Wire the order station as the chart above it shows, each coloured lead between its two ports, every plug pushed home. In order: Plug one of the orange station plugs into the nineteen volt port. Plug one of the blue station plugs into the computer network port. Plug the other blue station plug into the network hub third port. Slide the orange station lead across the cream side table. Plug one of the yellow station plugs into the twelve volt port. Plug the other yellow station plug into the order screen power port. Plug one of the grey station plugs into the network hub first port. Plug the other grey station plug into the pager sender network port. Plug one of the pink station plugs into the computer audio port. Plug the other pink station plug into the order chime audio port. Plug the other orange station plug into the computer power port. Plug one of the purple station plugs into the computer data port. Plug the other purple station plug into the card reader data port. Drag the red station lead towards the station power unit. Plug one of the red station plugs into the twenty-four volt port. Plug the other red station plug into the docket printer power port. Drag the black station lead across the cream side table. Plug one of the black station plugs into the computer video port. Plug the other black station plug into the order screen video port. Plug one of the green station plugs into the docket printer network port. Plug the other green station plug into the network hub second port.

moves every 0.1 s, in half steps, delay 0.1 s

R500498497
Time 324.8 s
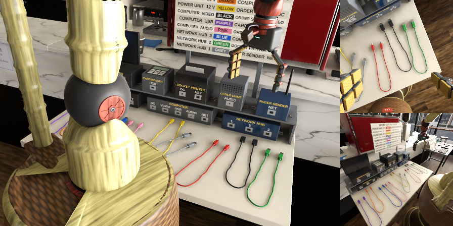C531 R566594452499600500570501429132e496468398

B495499500
B483498500
B468496500
B454494500
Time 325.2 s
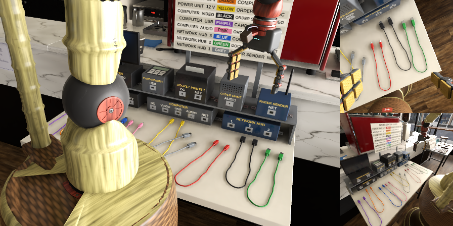C531 R565595451499600500570500429132e494468396

B445492500
B442491500
B445492500
R506502505 B454494500
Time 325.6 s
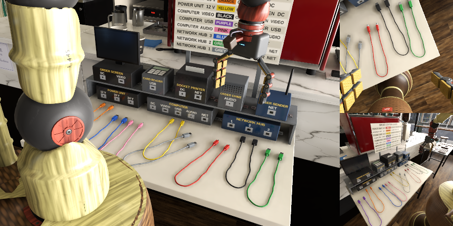C531 R549594430500600500570500429132e481467379

B469496500
B485498500
hold
hold
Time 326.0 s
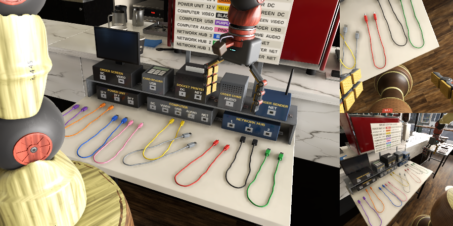C531 R543594422500600500570501429132e474468369

hold
hold
hold
hold
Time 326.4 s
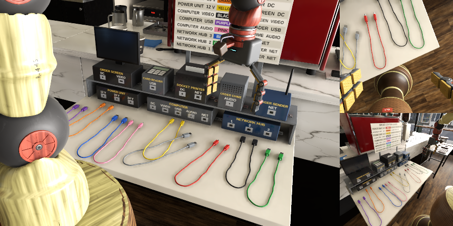C531 R543594423499600500570500429132e473468369

hold
hold
R500502497
R498512496e505518504
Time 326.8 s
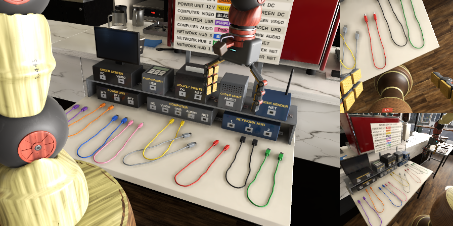C531 R543595423499600500570500429132e473468369

R498530496e505536504
R497548497e508550506
R498552499e509550508
R500546500e508548506
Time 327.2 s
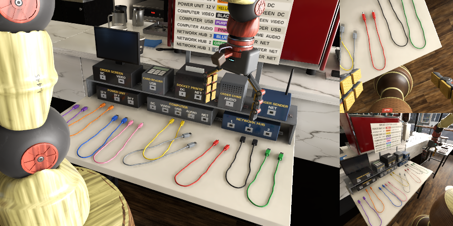C531 R543602423499600500570500429132e473473369

R500540497e505546504
R500538497e505546504
R498532496e503544503
R500518497e500534500
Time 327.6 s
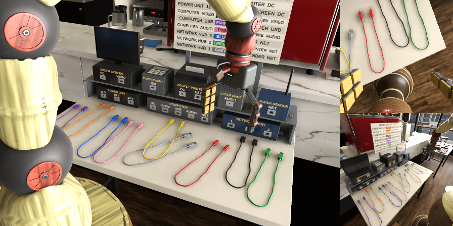C531 R543611423499600500570500429132e474483369

hold
hold
hold
R498500499
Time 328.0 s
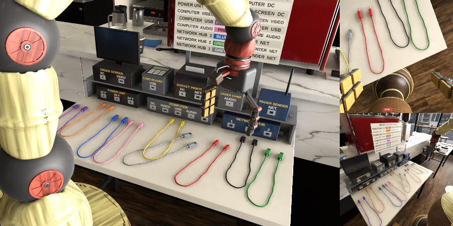C531 R543613422500600500570500429132e473487368

R498500499500500500460
R494498511500500500460
R486498527501502498460
R477498553
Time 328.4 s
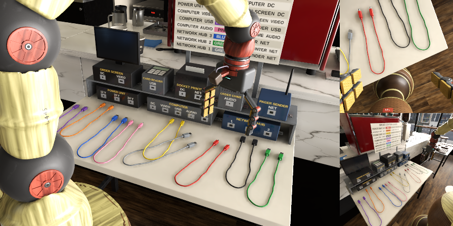C531 R543613424500600500570500429132e473487369

R467498574503504497500
R460498592503506497460
R457496599504508495460
R456496601505508497460
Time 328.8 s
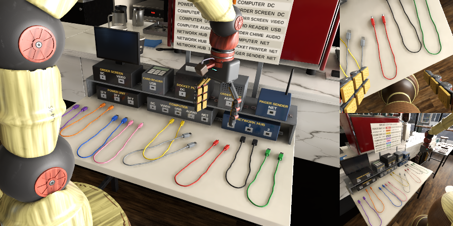C531 R536613440502600500568499426105e472488375

R457496602507508495460
R457496602507510495460
R457496602507510495460
R457498599507510495463
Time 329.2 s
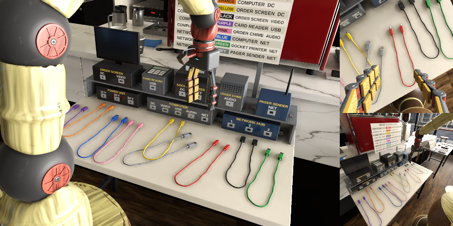C531 R527613462506600503562498422068e471490384

R457502599507510495500
R462520590507510495500
R468542577507508495500
R478572552507508495500
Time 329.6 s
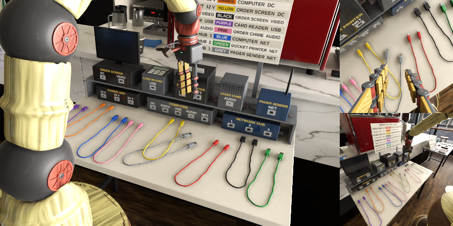C531 R519616482510599505557498418035e469495395

R490592528507510495500
R496606507507510495500
R500610497507508495500
R499604494504506495500
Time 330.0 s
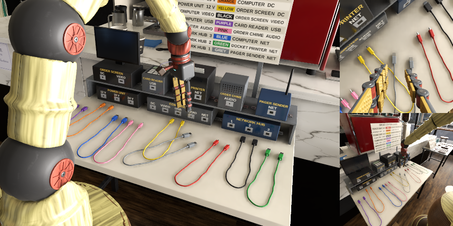C531 R517636488514599507551499414036e471503405

R499596494504504495500
R501574496504504498500
R502550494
R504524495
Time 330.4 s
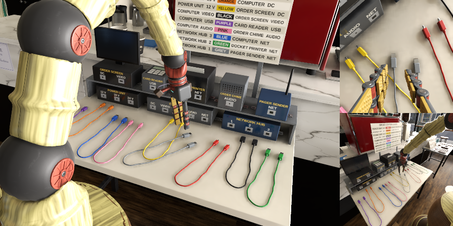C531 R516654488516598508548499412036e473511412

R501508496501500498500
hold
hold
hold
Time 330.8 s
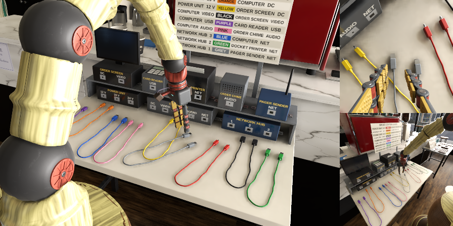C531 R517656487517598509548500412036e474513414

hold
R501496496
R499494494
R499494494
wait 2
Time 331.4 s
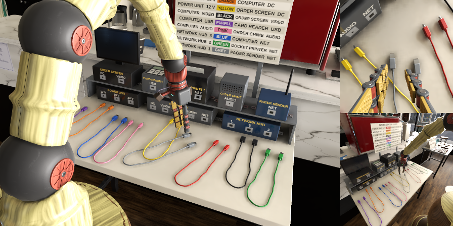C531 R517656487517598509548500412036e474513413

hold
R500496497500500500485
hold
hold
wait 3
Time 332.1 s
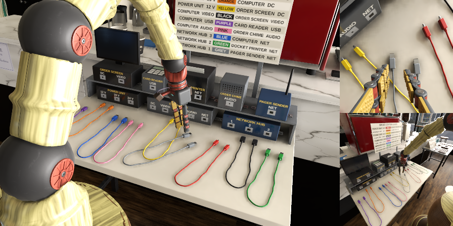C531 R517656487517598508548499412028e474513413

hold
hold
R502504501
R504518508
R505534512
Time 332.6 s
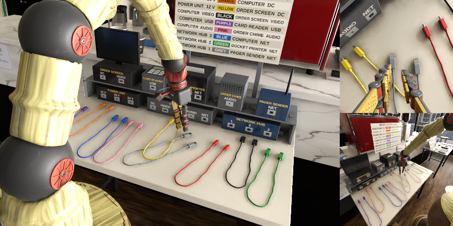C531 R517656487517598508548499412021e474513414

R505544512502500501500
R502542507
R502532501
R500514500
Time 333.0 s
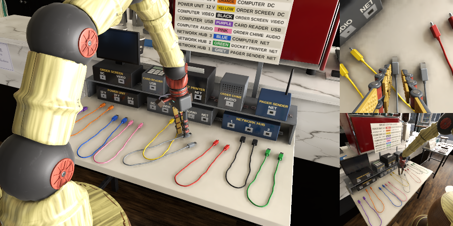C531 R518665490516598508548500412021e476519418

hold
hold
R500498497500498500479
hold
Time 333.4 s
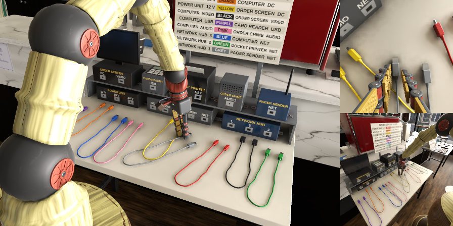C531 R518667490516598509548500412021e477520419

R500498497500500500500
hold
hold
hold
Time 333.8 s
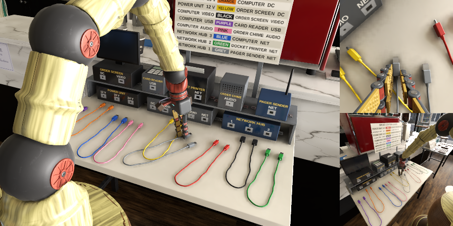C531 R518668490516598509548500412015e477521419

hold
hold
hold
hold
R498478499500498500500
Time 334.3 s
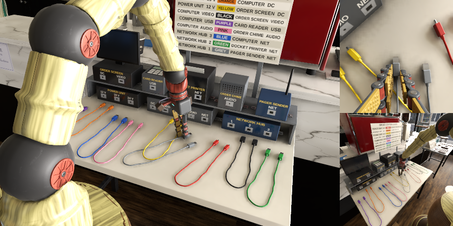C531 R518668490516598509548500412014e477521420

R496460499500492500500
R485450506500482500500
R474458510500470500500
R466472516500464500500
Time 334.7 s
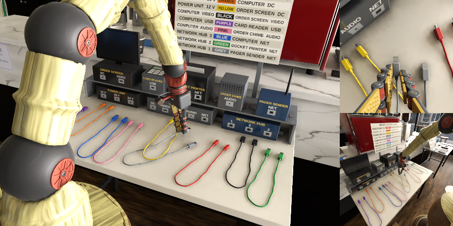C531 R516661491515598510556500417014e475517417

R462486518500460500500
R461498519500460500500
R461506519502460501500
R466522516502464501500
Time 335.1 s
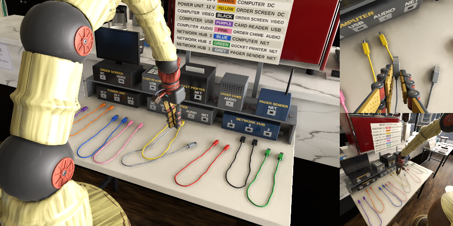C531 R508659495513598514576499435014e472515417

R474532510502470501500
R485536503
R494528501502494501500
R498514499
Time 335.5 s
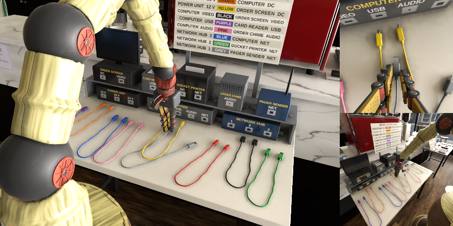C531 R504665497509598516586500449014e472518420

R501504496500500500500
hold
R500496497
hold
hold
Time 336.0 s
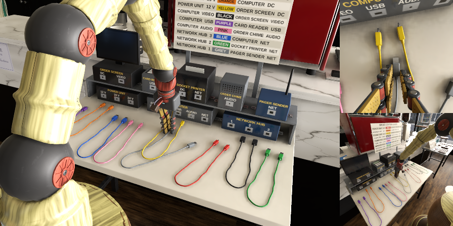C531 R503667497509598516586500449014e472520421

hold
R498496499
hold
hold
hold
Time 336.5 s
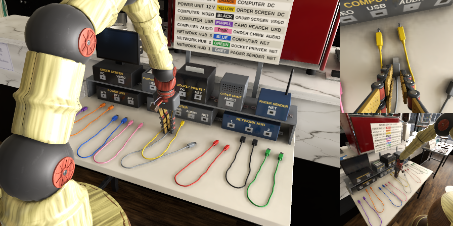C531 R503667498509598516586500449014e472520421

R500496497500500500511
hold
hold
hold
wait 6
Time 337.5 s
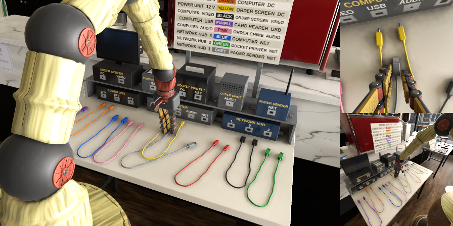C531 R503667498509598516586500449022e472520421

hold
hold
R498486496
R498470493
R487450497
